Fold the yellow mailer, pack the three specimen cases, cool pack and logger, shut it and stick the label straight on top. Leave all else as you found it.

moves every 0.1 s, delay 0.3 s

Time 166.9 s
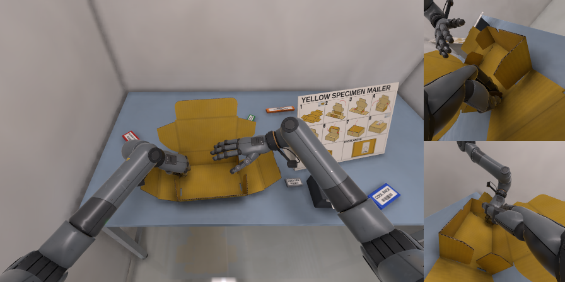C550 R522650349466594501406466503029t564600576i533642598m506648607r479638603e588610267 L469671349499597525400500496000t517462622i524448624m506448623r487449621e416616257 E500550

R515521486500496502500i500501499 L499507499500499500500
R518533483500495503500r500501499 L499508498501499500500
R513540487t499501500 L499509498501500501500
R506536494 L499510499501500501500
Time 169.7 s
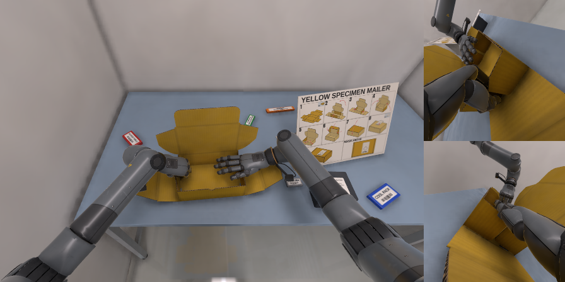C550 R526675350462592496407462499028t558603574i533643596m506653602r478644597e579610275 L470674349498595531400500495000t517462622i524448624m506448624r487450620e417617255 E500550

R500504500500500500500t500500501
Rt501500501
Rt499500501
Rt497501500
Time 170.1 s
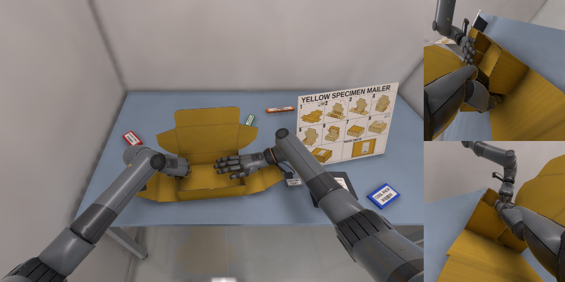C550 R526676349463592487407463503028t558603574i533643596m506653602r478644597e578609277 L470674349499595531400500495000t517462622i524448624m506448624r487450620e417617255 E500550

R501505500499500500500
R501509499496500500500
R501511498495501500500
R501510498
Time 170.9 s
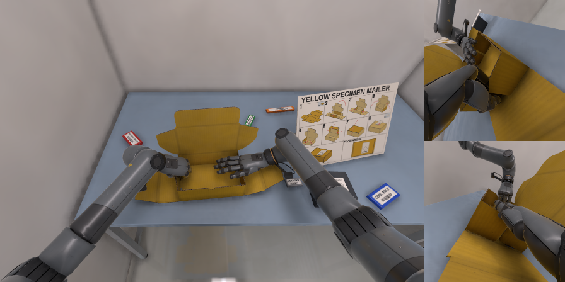C550 R526676349462591484407462505028t557604574i533643596m506653602r478645596e577609279 L470674349499595531400500495000t517462622i524448624m506448624r487450620e417617255 E500550

hold
L499504500t502485495i499510496m500503499r500503499
L499502500t500497500i500502500m500501500r500501500
Rr500500501 L499500500t500501500i500499500m500499500r500499500
L500498498i500498500m500498500r500499500
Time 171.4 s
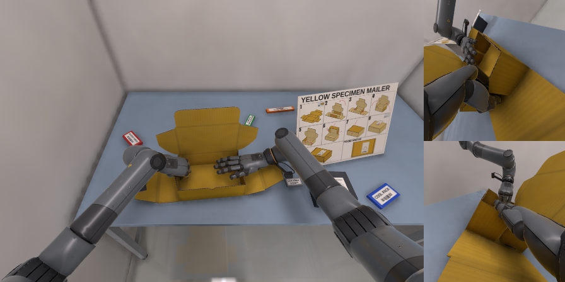C550 R526676349462591484407463505028t559603574i533643596m506653602r478644597e577608279 L470674349498595531400500495000t517462623i524448624m506448624r487449621e417617255 E500550

L501497496t500501499i500498499m500498499r500498500
Rt497501500r500497503 L501496496t501501500i500497500m500497500r500497500
Rr500496504 L500496496t501507500i501491500m500490500r499493499
Rr500498502 L500497493t500513500i501486500m500485500r499488500
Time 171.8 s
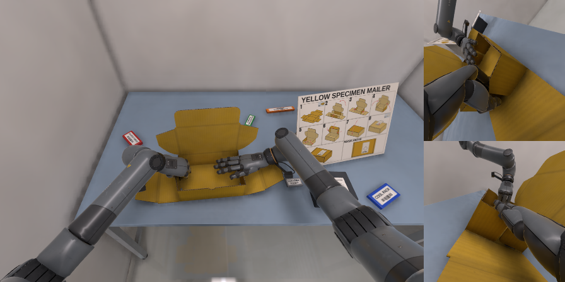C550 R526676349462591484407463505028t559603574i533643596m506653602r478644597e577609279 L470672347498595530400500495003t516465623i524445624m506446624r487447621e416617254 E500550

Rr500501499 L501500491t500510500i501488500m500488500r499491500
R502510498r500502498 L503502493r499491500
Rr500501498 L506502496t500501501r499493500
Rt499500501r500501498 L509501500
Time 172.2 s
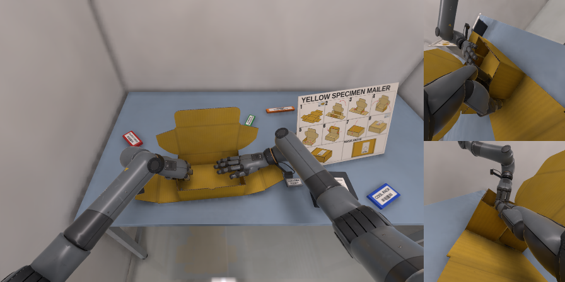C550 R526676349462591484407463505028t557604574i533643596m506653602r478643599e577609279 L470671343498595530400500495027t517476623i525432624m506432624r486436621e415617251 E500550

Rr500501498 L510501502
Rt499500501 L511501502
L511502502t501495499
Rt499500500r500501500 Lt502493499
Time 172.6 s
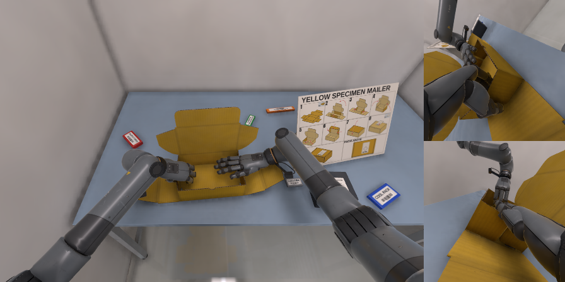C550 R526676348462591484407463505028t558603574i533643596m506653602r478645596e577609279 L473671343498595530400500495033t516480624i526431624m506431624r485430621e416618250 E500550

Rt499500500 Lt502491499
Rt498500500r500499501 Lt502489498
Rr500499500
Rt498501501r500500499 Lt502493499
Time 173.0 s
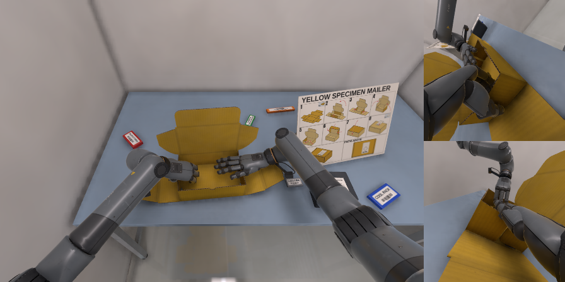C550 R526676349462591484407463505028t558603574i533643596m506653602r478646595e578608279 L475671343498595530400500495031t516478624i526431624m506431624r485430621e417618250 E500550

Rt501500501r500499501
Rt500500501
Rt499500500 Lt501497500
R501510499t499500500r500498502
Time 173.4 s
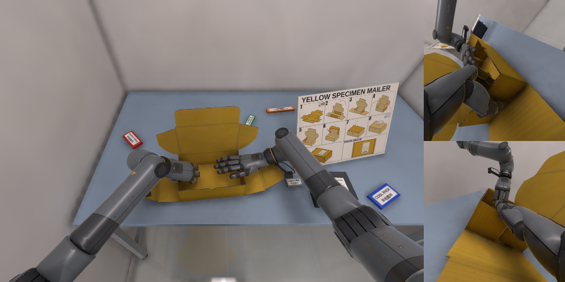C550 R526676349463591484407463505028t558603574i533643596m506653602r478646595e577608279 L475671343498595530400500495027t517474623i526431624m506431624r485430621e417618251 E500550

Rt499500500r500498502 L500500501t501499500i500499500m500499500r500499500
R501510497t499500500r500498502 L497484501t501506500i501493500m500493500r499494500
R501510495496500499500t498501500r500498503 L494462501t501514500i501488500m500488500r499488500
R502510495t499500500 L490451500500498499500t500516500i501488500m500487500r499488500
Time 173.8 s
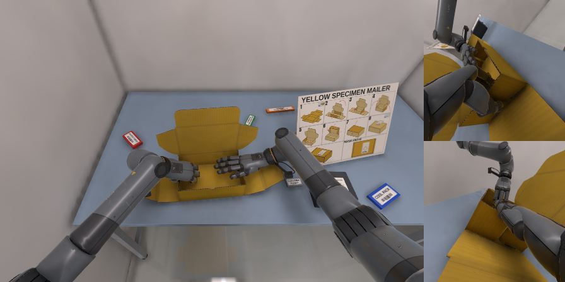C550 R526676349463591484407463505028t558603574i533643596m506653602r478643597e577608279 L475671343498595530400500495027t517474623i526430624m506430624r485430621e417618250 E500550

Rr500499501 L485452499500496497500t499511500e489496494
Rt500500501r500501499 L475469496500488491500e492500476
L463488492500479485500m500499500e495503455
Rt501499501 L456500489501475482500e501504444
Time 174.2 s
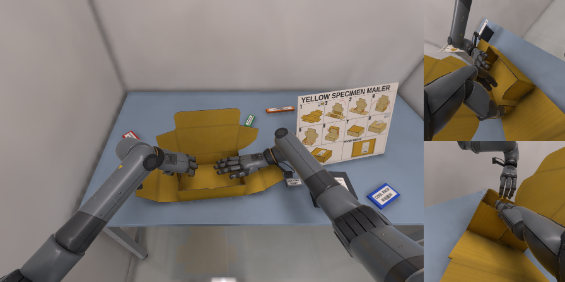C550 R526676348463591482407463505027t555604574i533643596m506653602r478642599e577608279 L470650342500595531401504490056t517490624i527417624m506416624r484416621e412616249 E500550

Rt500499500r500501500 L453504488501473482500e507503443
L452505488501473482500e512501447
Rt501500500 L453505489501473482500
Rt504499500r500501499 L467504492501481487500
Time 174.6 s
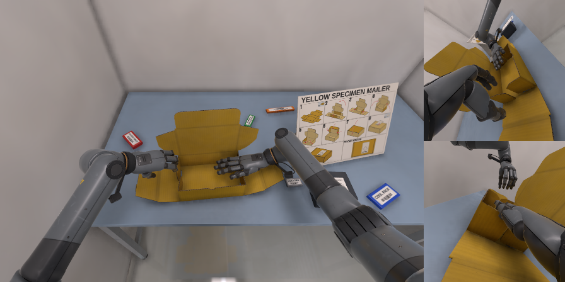C550 R526676348463591482407463505028t555604574i533643596m506653602r478644597e577608279 L454649337512593534412526460058t517491624i527417624m506416624r484416621e412617228 E500550

L486503497501492495500
Rt502499500
Rr500499501
Rt501500500
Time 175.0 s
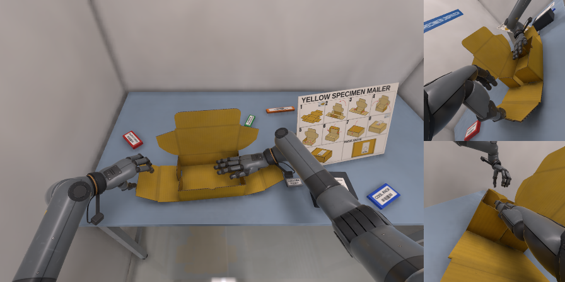C550 R526676348463591482407463505028t557604574i533643596m506653602r478646595e577608279 L441650333519590540432541440058t517491624i527417624m506416624r484416621e417617214 E500550

Rt502499500
Rt501499500 L495500499500496497500
Rr500499501 L478501495500486490500
L464506490501479486500
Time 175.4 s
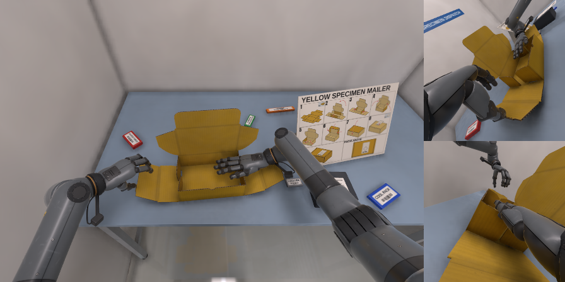C550 R526676348463591482407463505028t558603574i533643596m506653602r478645596e577608279 L441650333519590540432541440058t517491624i527417624m506416624r484416621e417617214 E500550

Rt504498500r500498501 L462517490501478487500
Rr500498501 L469531492501481491500
Rt505498501 L482544497500487497500e519505498
L495544500499492500500e516506504
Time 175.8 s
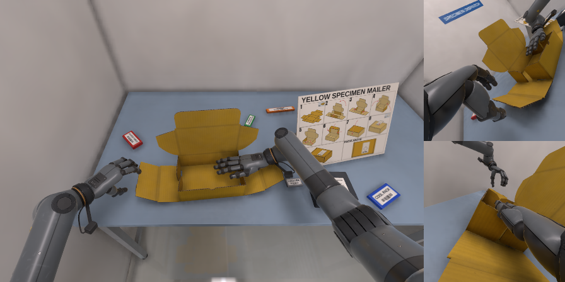C550 R526676348463591482407463505028t557603573i533643596m506653602r478644597e577608279 L428653330523586546457552426058t517491624i527417624m506416624r484416621e423616206 E500550

Rt497501501r500501500 L508520502e512504502
Rt498500500r500501499 L515496503500501500500
Rt495501500r500500501 L516484503501508500500
Rt498501500r500498502 L515482504500514500500
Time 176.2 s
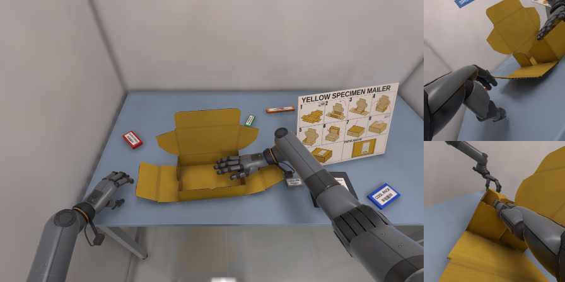C550 R526676348463591482407463505029t558603574i533643596m506653602r478644596e577608279 L426667329519585549470553421058t517491624i527417624m506416624r484416621e430618205 E500550

Rr500498503 L516483506499517500500
Rr500499501 L517484507500518500500
Rt497500500r500499501 L519486507500518500500i500499501
Rr500500501 L520488507500517500500
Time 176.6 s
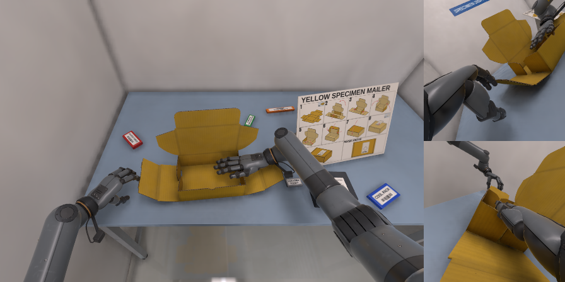C550 R526676348463591482407463505028t557604574i533643596m506653602r478643598e577608279 L433659330529585545454553429058t517491624i527417624m506416624r484416621e424617208 E500550

Rt495501501 L520491508500517500500
Rt499500501r501500500 L521493508499517500500
Rt500500501 L521495509500517499500
Rt498501500 L521497509501517498500
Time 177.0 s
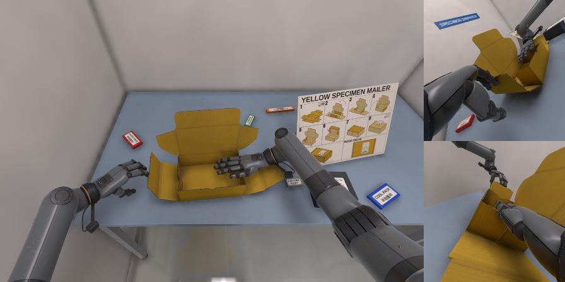C550 R526676348463591482407463505027t553604574i533643596m506653602r478644598e577608279 L440654332538584538439554442058t517491624i527416625m506416624r484416621e416617216 E500550

L521498509501517498500
Rt497501500 L523498509501517498500i500499499
Rr500503496 L527498509501516497500
Rr500503495 L529500510501515496500
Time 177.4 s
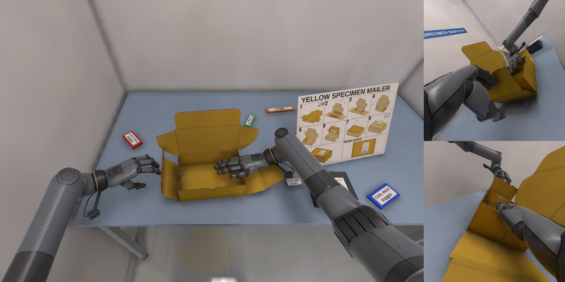C550 R526676348463591482407463505027t553605574i533643596m506653602r479641601e577608279 L451652335549583526426556462058t517491624i527416625m506416624r484416621e412617228 E500550

Rr500504494 L528503510501514496500
Rr500504494 L525506509501512496500
Rr500504494 L523508508500510497500
Rr500503493 L520508506500508498500
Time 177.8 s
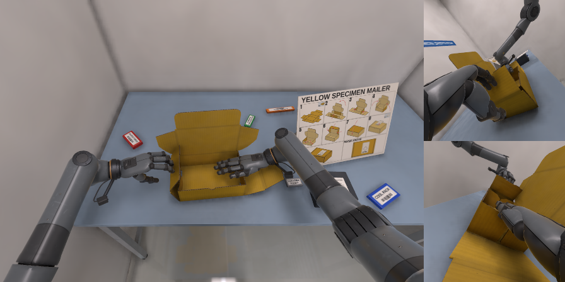C550 R526676348463591482407463505027t553605574i533643596m506653602r478642601e577608279 L461652338558580517423560478058t517491624i527416624m506416624r484416621e413618241 E500550

Rr500504493 L512505504500505499500
Rr500504492
Rr500502495
Rr500500499 Li500501500
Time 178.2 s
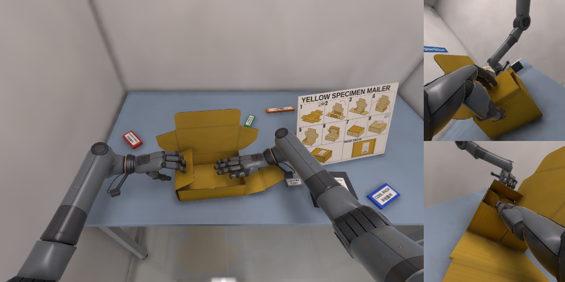C550 R526676348463591482407463505027t553605574i533643596m506653602r478646594e577608279 L469654340563577510424563488059t517491624i527415624m506415624r484416621e417618250 E500550

hold
Rr500499502
Rr500499503 L503503505499501502500m500501500
L510508514499504506500
Rr500499503 L516511519499505511500m500502500
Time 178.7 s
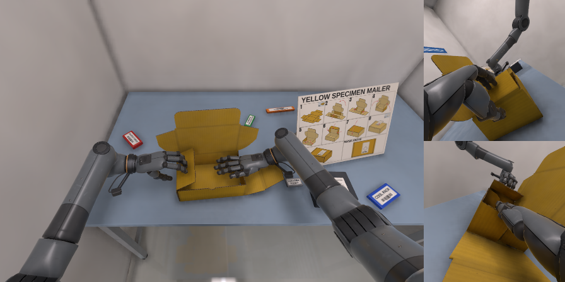C550 R526676348463591481407463506027t553605574i533643596m506653602r478647591e577608279 L469654340563577510424563488059t517491624i527416624m506415624r484416621e417618250 E500550

L514511514498503515500
Rr500498503 L508510506498501518500m500501501
Rr500497503 L505510502498500518500
Rr500499501 L504510502499499514500
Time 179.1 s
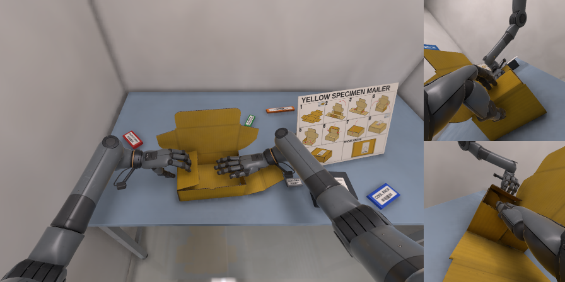C550 R526676348463591481407463505027t553605574i533643596m506653602r478646594e577608279 L473657344554584506417554492058t517491624i527416624m506416624r484416621e418616258 E500550

L503507502499500508500
hold
L500502502500500501500
hold
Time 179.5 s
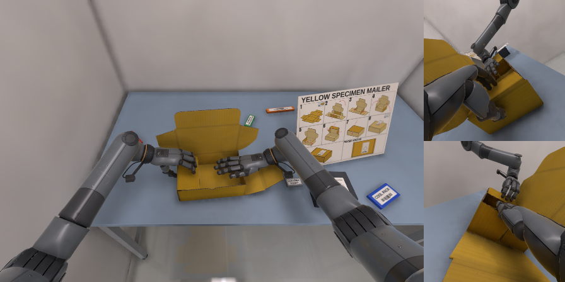C550 R526676348463591482407463506027t553605574i533643596m506653602r478645596e577608279 L474661345533594504406534490058t517491624i527416624m506416625r484416621e416615260 E500550

hold
L501508501499500506500t500496500i500505500r500504500
L501514501498500511500t500495500i499506500r500505500
Rr500500501 L501515501498499511500t500495500i500500501r500505500
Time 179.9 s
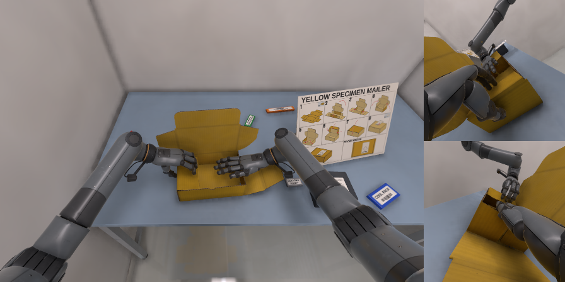C550 R526676348463591482407463506027t553605574i533643596m506653602r478645595e577608279 L474661345533594504406533491058t517491624i527416624m506416625r484416621e416615260 E500550

L499514501499499509500t500496500r500505500
Rr500499502 L498511501499500506500t499500500i500501500m500501499
Rr500498503 L498509502499500505500t500495499i500506499m500503499r500501500
Lr500501500
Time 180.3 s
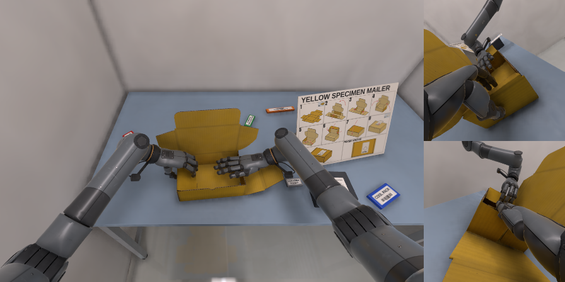C550 R526676348463591482407463505027t553605574i533643596m506653602r478645595e577608279 L474666344520598503403520489052t517486624i527418625m506417625r485421621e416614261 E500550

Rr501500500 Lt501495500i500505500m500503500
Rr500499500 Lt500496500i500505500m500503500
Rr500499501 Lt500496500
Rr500501499 Lt500496500i500505500m500502500
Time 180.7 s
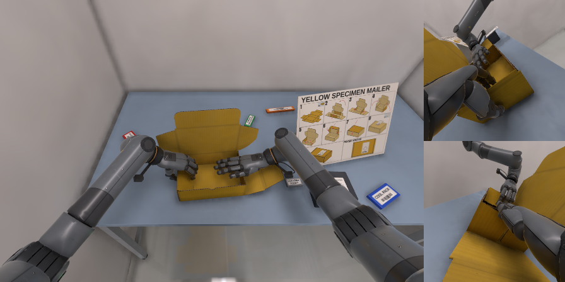C550 R526676348463591482407463505027t553605574i533643596m506653602r478644598e577608279 L473668344514599502402514489045t517482623i526421624m506420624r485423621e416614262 E500550

Rr500502498 Lt500494500i500506500m500503500r500501500
Rr500502497 L501502502t500493499
Rr500501498 L501502503t500491499i499507499m500503500r500501500
Rr500501497 L501502503t501490499i499507499m500504500r500501500
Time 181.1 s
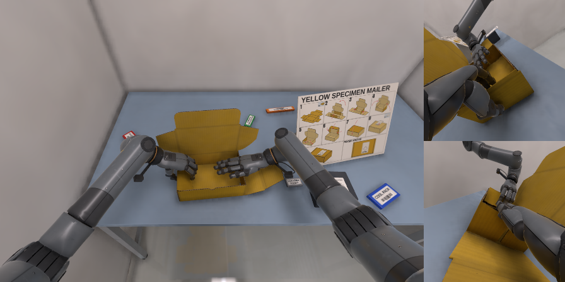C550 R526676348463591482407463505027t553605574i533643596m506653602r478643599e577608279 L473668344514599502402514489041t517481623i526424625m506422624r485423621e417614262 E500550

Lt501490499r500501500
L502502503500501500500t500493499i500504500
Rr500503495 Lt499496499i500502500m500499500
Rr500503494 Lt499498500i500501500
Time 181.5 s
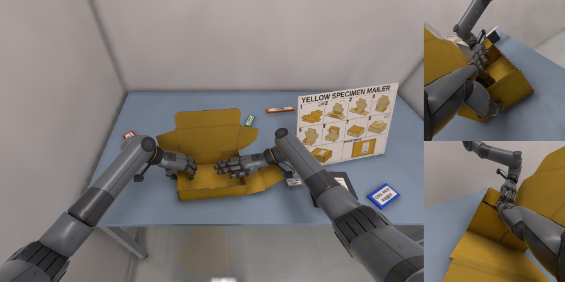C550 R526676348463591482407463505027t553605574i533643596m506653602r478642600e577608279 L473669345514599502402514489035t517478624i526428625m506426624r485424621e417614262 E500550

L503502502500500501500t500491498i500504499m500501499r500501500
Rr500502494 L501504502499500503500t500483496i500508498m500504499r500502500
Rr500500496 L500505502499500504500t500481495r500502500
Rr500501497 L500505502500500504500t501481495i499509498m500504499r500502500
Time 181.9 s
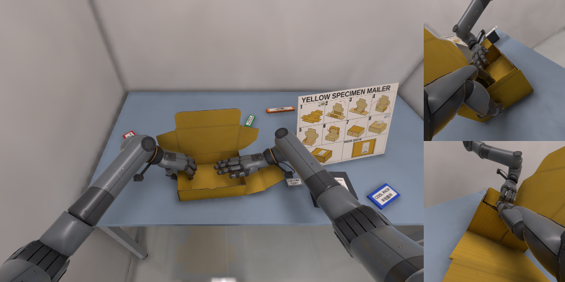C550 R526676348463591482407463506027t553605574i533643596m506653602r478644596e577608279 L473669345513599502401513490036t517479624i526428625m506426624r485425621e417614262 E500550

Rr500501499 L501504502500500504500t501483496i499509498m500504499r500503500
Rt498500501r500501500 L501504502499500504500t501483496i499510498
Rr500500501 L500504502499500504500t501483496i499511498m500504500r500503500
Rr500500502 L500505502499500505500t501482495i499512497m500505499r500503500
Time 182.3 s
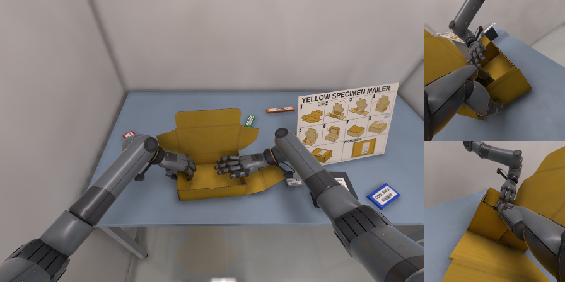C550 R527676348463591481407464506027t553605574i533643596m506653602r478645592e577608279 L472670345508600502401508489026t517473622i526431624m506430623r485427621e417614263 E500550

R502510499r500499502 L499506502499500505500t502481495i499513497m500506499r500503499
Rr500499502 L498506502499500505500t502481494i499514497m500506499r500503499
R501510499t498501500r500499502 L498506502499500504500t502480493i499514496
Rr500499502 L498506502499500504500t502480493i499515496m500507498r500502500
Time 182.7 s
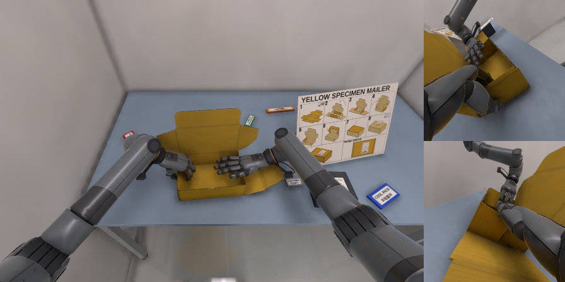C550 R526676348463591481407464506027t553604574i533643596m506653602r478646593e577608280 L471670345501600501401501489021t517470622i525433624m506431623r485431621e416613264 E500550

Rr500499503 L498506501t502480493i499516495m500507498r500502500
Rt499500500
Rt499500500r501498503
Lt502481493m500507497r500502500
